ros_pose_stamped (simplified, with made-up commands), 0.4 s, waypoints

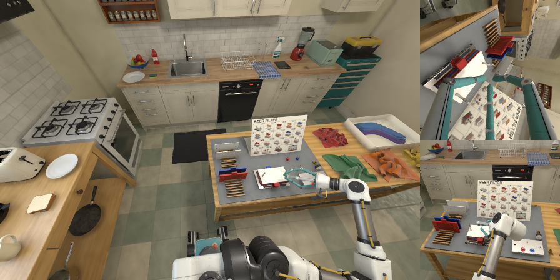R 379 -511 189, 52 66 -54, 60 17 78, 18, tips 0 -18 198, 12 7 198, -12 7 198. Base. Camera 88 -21 992, 60 -6 -79, -11 -99 -1
pose: {position: {x: 0.3790, y: -0.5113, z: 0.1889}, orientation: {x: 0.440, y: 0.760, z: 0.473, w: 0.070}}
gripper: {position: 0.0175}
thumb: {thumb_x: 0.0000, thumb_y: -0.0175, thumb_z: 0.1983}
index: {index_x: 0.0124, index_y: 0.0074, index_z: 0.1979}
middle: {middle_x: -0.0116, middle_y: 0.0071, middle_z: 0.1977}
base: {forward: 0.0000, left: 0.0000, turn_left: 0.000}

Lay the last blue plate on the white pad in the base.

pose: {position: {x: 0.4449, y: -0.3700, z: 0.2119}, orientation: {x: 0.584, y: 0.720, z: 0.355, w: -0.121}}
gripper: {position: 0.0260}
thumb: {thumb_x: 0.0000, thumb_y: -0.0193, thumb_z: 0.1992}
index: {index_x: 0.0164, index_y: 0.0094, index_z: 0.1998}
middle: {middle_x: -0.0167, middle_y: 0.0099, middle_z: 0.1996}
